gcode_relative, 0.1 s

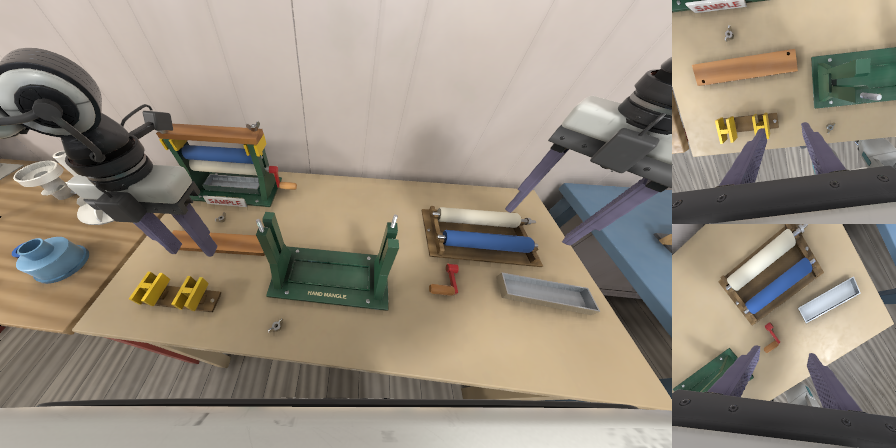R 387 -338 268, 0 1 -100, -77 -64 -1, 78. L 373 266 203, 0 0 -100, -7 -100 0, 58. Base. Camera 146 0 548, 63 0 -77, 0 -100 0

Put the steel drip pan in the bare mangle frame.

T1 G91 G1 X-2.3 Y-17.0 Z-15.5 A-0.3 B0.0 C-4.9 S78.1
T2 G91 G1 X-4.6 Y13.8 Z-17.2
